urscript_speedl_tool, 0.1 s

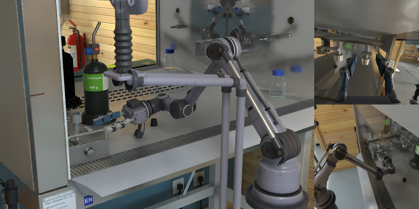R -177 471 1395, -81 16 -56, 58 12 -81, 53. Camera 548, 0 28 96, 100 1 0

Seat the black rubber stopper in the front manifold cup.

speedl(in_tool([0.022, -0.017, -0.092, -0.06, 0.54, -0.54]), a=5)
rq_move(127)
